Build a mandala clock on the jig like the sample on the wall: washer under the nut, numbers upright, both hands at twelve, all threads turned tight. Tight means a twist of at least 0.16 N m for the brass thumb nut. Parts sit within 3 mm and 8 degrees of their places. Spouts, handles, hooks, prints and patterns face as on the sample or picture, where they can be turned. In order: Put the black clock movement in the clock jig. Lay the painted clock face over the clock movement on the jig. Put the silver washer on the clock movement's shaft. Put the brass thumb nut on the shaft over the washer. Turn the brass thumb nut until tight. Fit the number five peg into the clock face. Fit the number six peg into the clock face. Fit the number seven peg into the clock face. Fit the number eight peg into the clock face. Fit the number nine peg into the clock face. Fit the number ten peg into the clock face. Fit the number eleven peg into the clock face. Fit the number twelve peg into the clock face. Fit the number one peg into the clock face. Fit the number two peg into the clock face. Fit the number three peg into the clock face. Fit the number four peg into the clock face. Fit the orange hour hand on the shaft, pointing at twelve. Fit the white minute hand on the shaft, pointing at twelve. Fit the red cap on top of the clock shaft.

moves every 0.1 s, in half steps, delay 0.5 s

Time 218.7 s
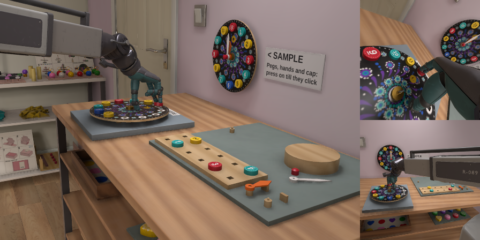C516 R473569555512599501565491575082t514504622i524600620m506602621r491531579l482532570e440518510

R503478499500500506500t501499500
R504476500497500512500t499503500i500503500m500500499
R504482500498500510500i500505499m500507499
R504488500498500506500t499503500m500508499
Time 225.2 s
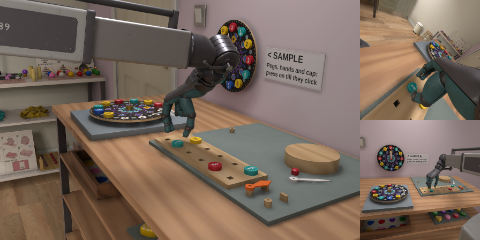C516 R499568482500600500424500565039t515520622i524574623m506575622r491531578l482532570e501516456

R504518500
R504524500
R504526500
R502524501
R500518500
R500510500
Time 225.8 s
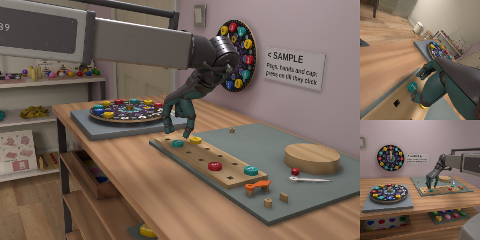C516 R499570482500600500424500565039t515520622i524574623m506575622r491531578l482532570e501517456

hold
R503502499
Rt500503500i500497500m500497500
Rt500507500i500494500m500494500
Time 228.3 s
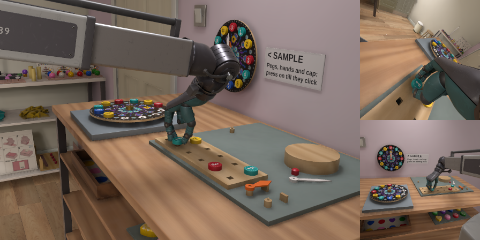C516 R500572483500600500425500566024t515528621i524567623m507567622r492528567l483531558e501518456

R488490560500578500500t501516495i499490498m499492498
R488490560501578498500t501517494m500491497
R488490560501580498500t502518494i498489497m500490497
R489490558501580498500
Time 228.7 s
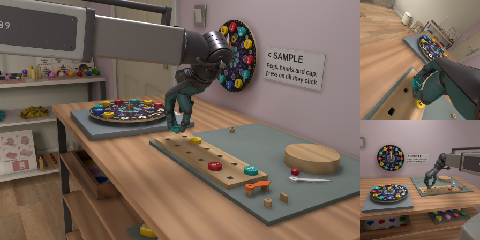C516 R499566489500600500450500587024t515528621i524567623m506567622r492528565l483531557e492513456

R490492561501580498500
R490494561499578497500
R489494563499580497500
R488496564500582496500
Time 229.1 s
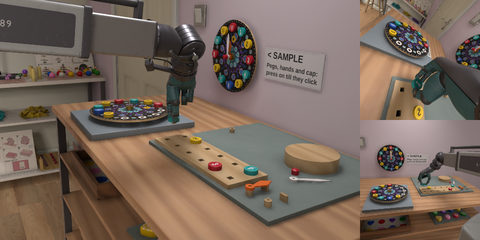C516 R496563502499600499504501600023t514529621i524566623m506566622r492529564l483531557e476511462

R488498564500582496500
R488500564499582497500
R488500564499582497500
R489500563499582497500
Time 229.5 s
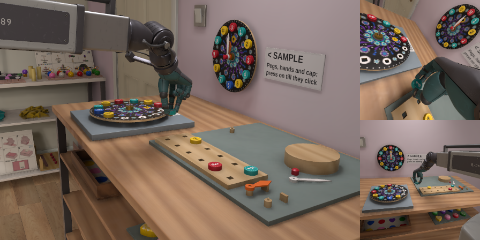C516 R494562513499600499552501585023t514528621i524566623m506566622r492529564l483531557e464509471

R489500563499582497500
R490500565498582499500
R489504563498580499500
R490508561498580499500
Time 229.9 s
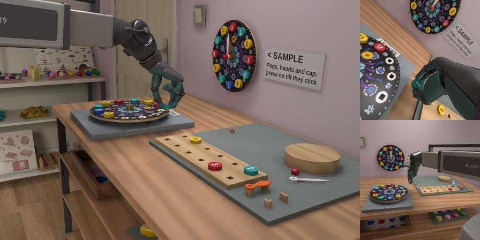C516 R491561526499600500591501542023t514528621i524566623m506566622r492529564l483531557e452509492

R491514553498570499500
R495518539497552501500
R497518523497532501500
R499514508
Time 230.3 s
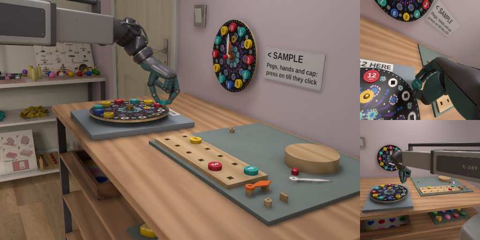C516 R488561541500600500597500476023t514528621i524566623m506566622r492529564l483531557e448510526

R500508500
R501504498
hold
hold
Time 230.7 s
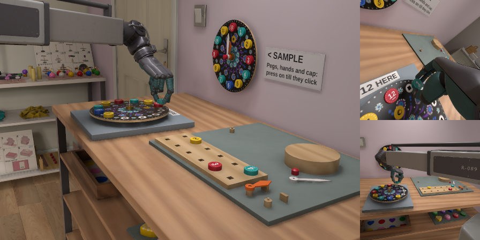C516 R486564551501600500578499438023t514528621i524566623m506566622r492529564l483531557e450512542

hold
hold
hold
hold
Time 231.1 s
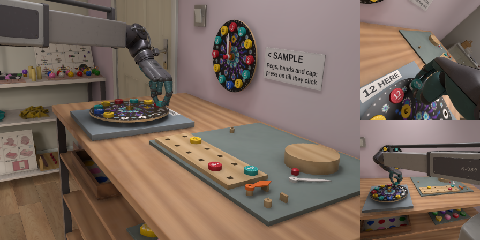C516 R485566552500600499575499434023t514528621i524566623m506566622r492529564l483531557e451514545

R503502499500506500500
R503506499501510498500
R503510499
R501508498
R501504498
Rt501514496i499493499m500493498
Rt500505499i500498500m500498499r500500499
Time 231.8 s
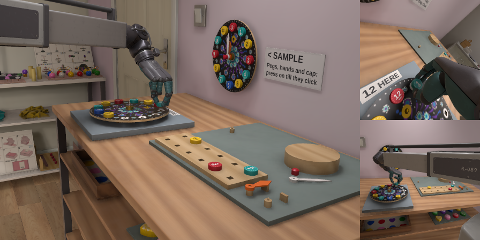C516 R485566552501600499573499432023t514528621i524566623m506566622r492529564l483531557e451514546

Rt500499500i500500499m500501500r500500501l500500501
Ri500500499r499500500l499500500
Rt500499500i500501500m500501500r500500499l500500499
Rr500500499l501500500
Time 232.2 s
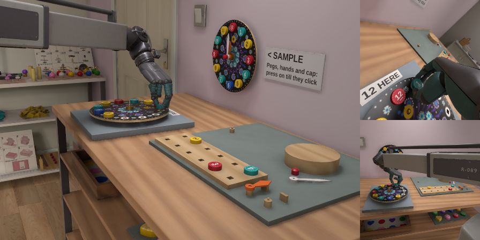C516 R485568552501600499572499431023t514528621i524566623m506566623r492529564l483531557e451516546

Rt500497500i500503501m500503500l501500500
Rt500496500i500503500m500504500
Rt500497500r500500502l500500502
Rt501498500i500502500r500500503l500500507
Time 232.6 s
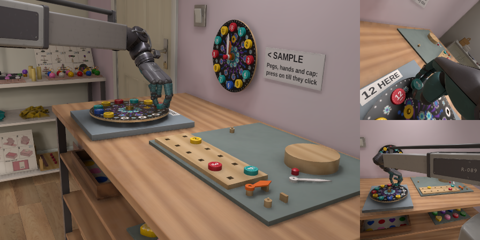C516 R485568552501600499572499431026t514526622i524567622m506567623r492529565l482531557e451516546

Rm500501500r499501509l500499508
Rl500500506
Rt500499500i500502500m500502500l500500506
R503492499t500496500i500505500m500505500r500501503
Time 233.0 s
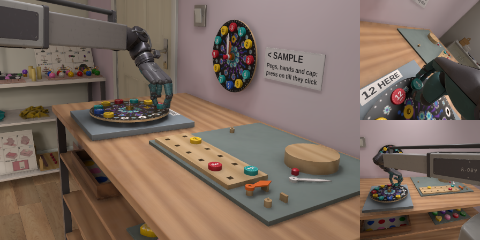C516 R485568552501600499572499431033t514523622i524570623m506571623r493529564l483531556e451516546

R503484499t500492500i500508500m500508500r500501503l500500504
R503482499t500490500i500510500m500510500r500501503l500501502
R501486498t500491500i500509500m500508500l500501502
Rl500501502
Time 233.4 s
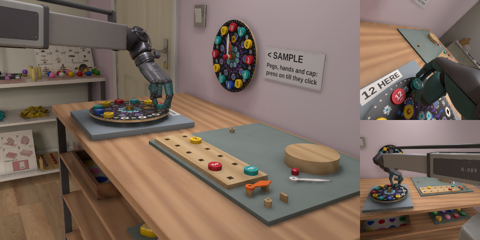C516 R485568552501600499572499431035t515522622i524572623m506572623r492530573l483531564e451516546

Rr500500501l500501503
hold
hold
R498500499500490500500
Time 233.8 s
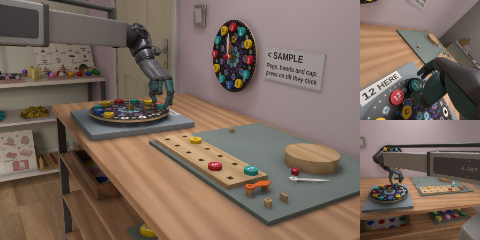C516 R485565552501600499572499431055t515513622i524583623m506583623r492531577l482531568e451513546

R496498498500478500500
R492496494499460502500
R489496491500444500500
R484496491500432500500
R482496490500428500500
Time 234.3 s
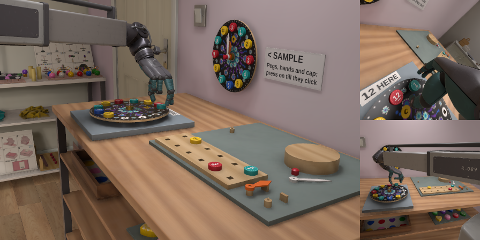C516 R485564552501600499572499431060t515510622i524585623m506585623r492531578l482532570e451513546

R482496490502428501500
R482496490502428501500
R482496490500432496500
R483496493498438490500
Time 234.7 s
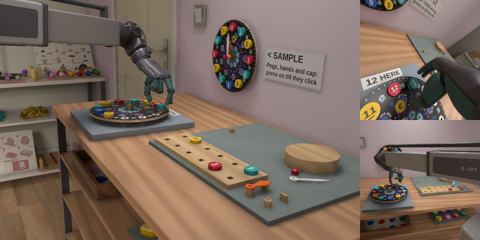C516 R483564551501600499591498458060t515510622i524585623m506585623r492531578l482532570e444512535

R489496495498454488500
R493498497498472488500
R497500497499488493500
R501500498501496498500
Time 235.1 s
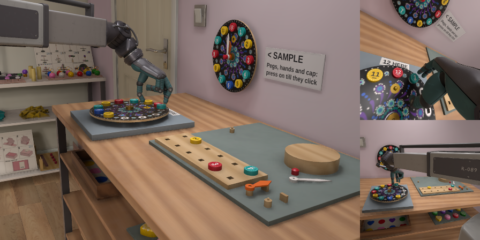C516 R479563549502600499599498510060t515510622i524585623m506585623r492531578l482532570e439512519

R503500499
hold
hold
R500506500500500496500
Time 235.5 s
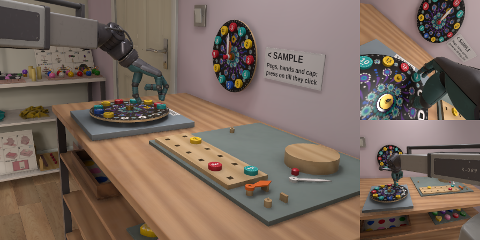C516 R476563548511599499592491539060t515510622i524585623m506585623r492531578l482532570e436513512

R500514500499500493500
R501518498499498491500
R501518498500498489500
R501514498
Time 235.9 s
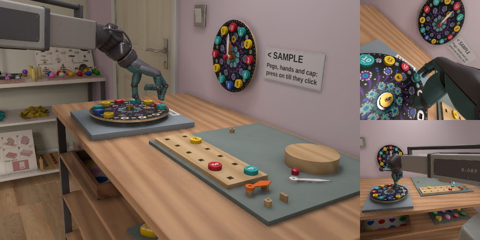C516 R476563548511599499591490539060t515510622i524585623m506585623r492531578l482532570e436513512

R503510499
R503510499501500498500
R503512499
R501524498495502511500
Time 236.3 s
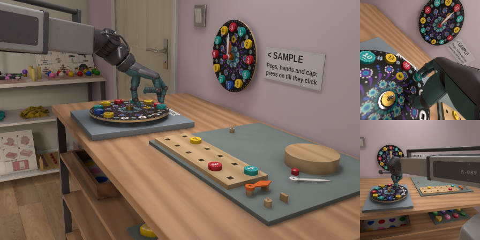C516 R476566548516599499590485540060t515510622i524585623m506585623r492531578l482532570e434516512

R501536498489504526500i499499500
R501536498491502522500
R501532498t501496501m501497501
R497532497t502495501i500496500m501496501
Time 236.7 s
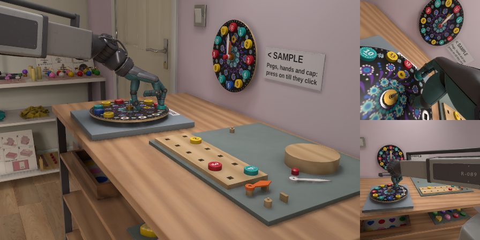C516 R476568548520598499590482540060t515510622i524586623m506585623r492531578l482532570e433519512

Rt502494501i500495500
R497532497t502493501i500494500m501495501
R497532497t502492501i499493500m501494501
Rt502491502i499492501m501493502
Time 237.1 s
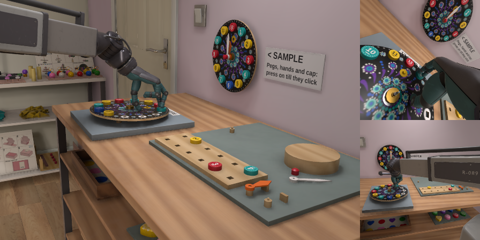C516 R476569548511599496591492540059t514514621i524588623m505588622r492531578l482532570e436518514

hold
Rt503490502i499491501m502492502
R497532497t503489501i499491500
R501522498500500500500t503488501i499491500m502492501
R504510500504500491500t502488501m501491501
R502498501504498491500t502490500
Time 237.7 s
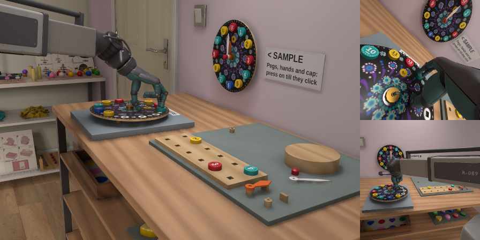C516 R476569548511599496591491540060t514514621i524589622m506588622r492531578l482532570e436518514

R503486499i500501500m500498500
R503478499503500503500i501505500m499504499
R505474498502502510500t499503500i501506500m499506499
R507482499501502513500t498507499
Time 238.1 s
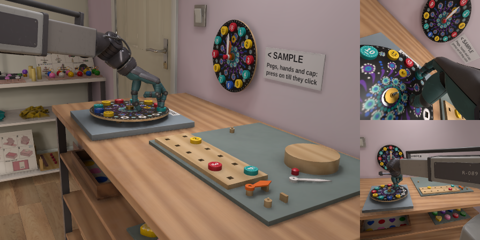C516 R476569548514599497591488540059t515510622i523583623m507585624r492531578l482532570e434519513

R504490502498500510500t498508500
R502496501
hold
Rt500501500
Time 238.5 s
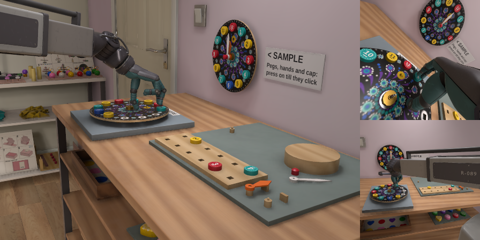C516 R476566548516599499590485540064t517502622i523581623m507580624r492531578l482532570e434517512

hold
hold
hold
hold
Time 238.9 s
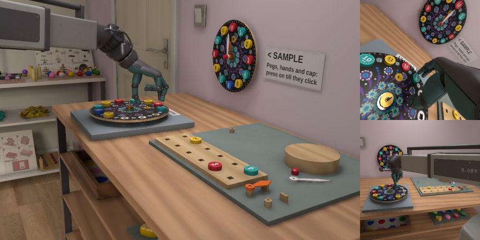C516 R477563548510599498591491540060t515510622i524585623m506585623r492531578l482532570e437513513

R503502499
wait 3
R510498487501510503500t500503500i500495500m500496500
R519494469501522503500t500507500i500494500m500493500
R537490444501538503500t500510500i500494500m500495500
R548488421501552503500i500495500m500495500
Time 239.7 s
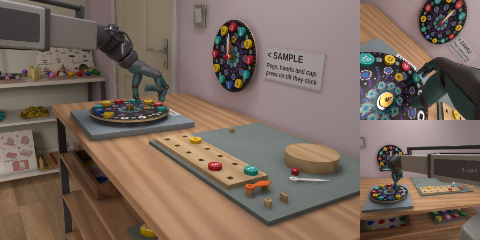C516 R477563548510599498591491540060t515510622i524585623m506585623r492531578l482532570e437513512

R556490407501562503500t499500500i500495500m500495500
R561492402501566503500t500498500
R561498400501566503500t500499500
R561502400501566503500t500502500
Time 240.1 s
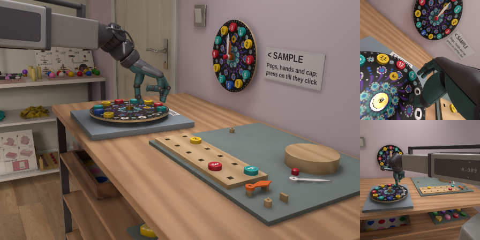C516 R479563544508600498595493529051t515514622i524580623m506580623r492531578l482532570e438513512

R561508400501568503500t500500499
R561512400503568503500t500505499i500497500m500497499r500500499l500500499
R561516402503566503500t500502500i500499500m500500499l500501500
R557520407502562501500m500501500
